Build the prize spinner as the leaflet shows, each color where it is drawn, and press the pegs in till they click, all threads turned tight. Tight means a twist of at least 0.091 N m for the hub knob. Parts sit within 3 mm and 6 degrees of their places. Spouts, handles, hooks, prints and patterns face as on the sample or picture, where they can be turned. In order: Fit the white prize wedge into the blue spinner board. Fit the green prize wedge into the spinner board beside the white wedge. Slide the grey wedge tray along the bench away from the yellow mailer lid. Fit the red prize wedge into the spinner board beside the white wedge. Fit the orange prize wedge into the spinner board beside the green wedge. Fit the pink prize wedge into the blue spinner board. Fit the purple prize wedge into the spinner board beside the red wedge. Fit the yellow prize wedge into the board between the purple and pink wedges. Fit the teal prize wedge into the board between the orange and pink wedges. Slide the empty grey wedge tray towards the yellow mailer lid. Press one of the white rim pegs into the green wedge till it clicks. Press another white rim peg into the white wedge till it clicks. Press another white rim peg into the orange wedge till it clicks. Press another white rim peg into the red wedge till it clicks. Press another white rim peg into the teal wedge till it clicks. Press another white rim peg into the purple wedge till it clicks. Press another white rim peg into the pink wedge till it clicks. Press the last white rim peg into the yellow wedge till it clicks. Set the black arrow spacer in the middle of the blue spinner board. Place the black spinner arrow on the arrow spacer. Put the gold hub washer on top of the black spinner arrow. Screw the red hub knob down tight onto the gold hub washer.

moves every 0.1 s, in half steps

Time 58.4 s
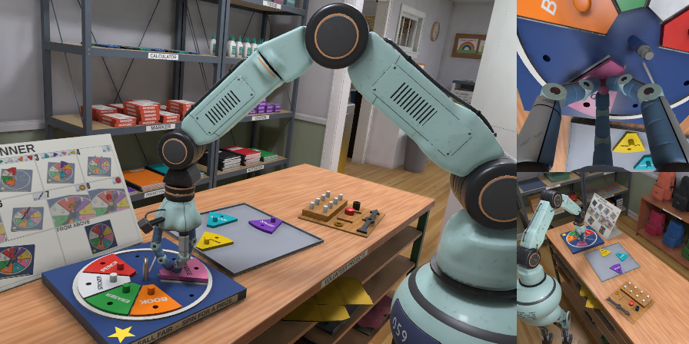C516 R467611453500600501455499589008t500488646i511506647m489506646e531491438

R502512501
hold
R502504501
hold
hold
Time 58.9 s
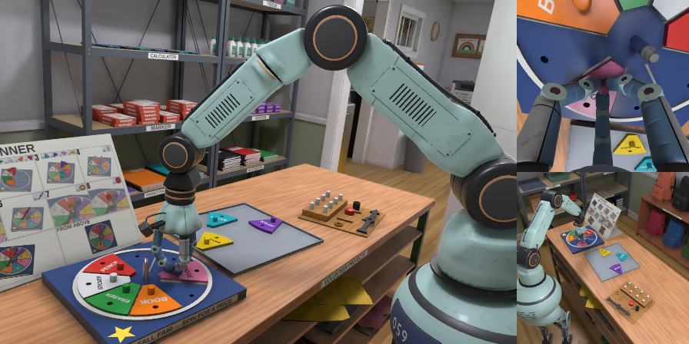C516 R467613453500600501455499589010t500488646i512507647m489506646e530492438

Rt500507497i490493494m510495495
Rt500502499i496498498m504498498
Rt500499500i501501500m499500500
R500502500t500497500i503502500m497502500
Rt500495500i504502500m496502500
Rt500492500i506503500m494504500
Rt500494500i506503500
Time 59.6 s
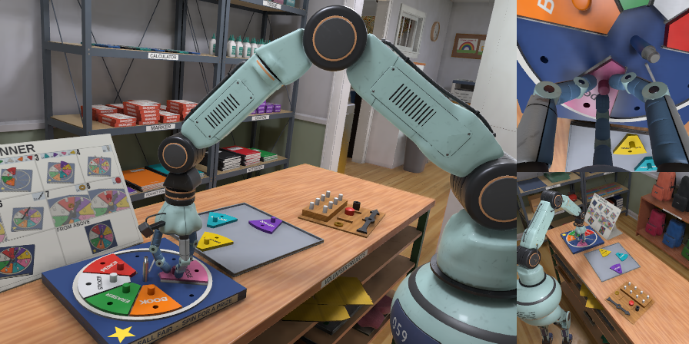C516 R467613453500600501455499589021t500481646i516509647m484509646e530492438

Ri503502500m497502500
R500498500
R501490502
R504480507
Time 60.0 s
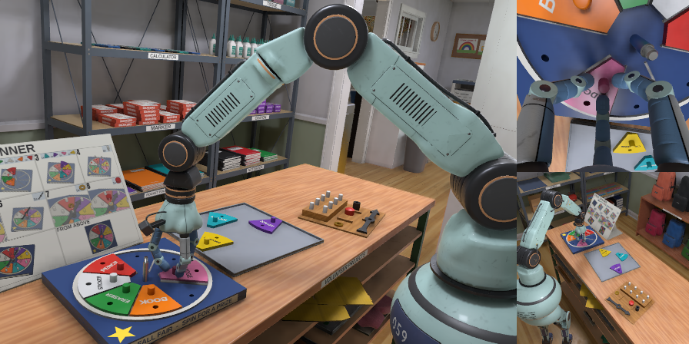C516 R468611453500600501455499589025t500479646i518510647m482510646e531492438

R513470525500498500500
R527466544
R539472566500496500500
R548478583500494500500
